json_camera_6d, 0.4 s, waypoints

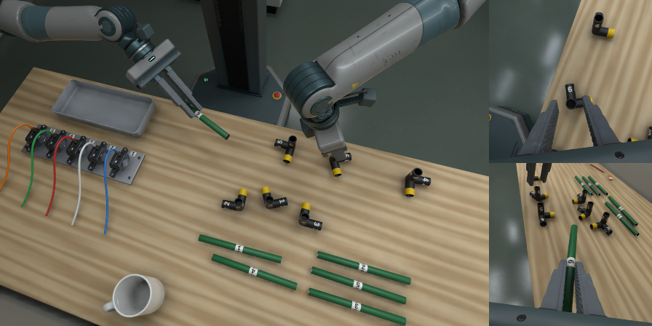R -129 -135 774, 63 71 32, -66 70 -27, 15. L 219 -39 715, 43 31 85, 14 90 -40, 42. Camera 737, -7 -40 -91
{"right": {"position": [-0.129, -0.135, 0.774], "rotation": [0.412, 0.043, -0.910, -0.661, 0.702, -0.265], "gripper": 0.015}, "left": {"position": [0.219, -0.039, 0.715], "rotation": [0.890, -0.295, -0.346, 0.144, 0.904, -0.402], "gripper": 0.042}}

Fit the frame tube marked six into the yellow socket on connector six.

{"right": {"position": [-0.151, -0.147, 0.786], "rotation": [0.402, 0.054, -0.914, -0.669, 0.699, -0.253], "gripper": 0.000}, "left": {"position": [0.219, -0.039, 0.715], "rotation": [0.890, -0.295, -0.347, 0.143, 0.904, -0.402], "gripper": 0.042}}
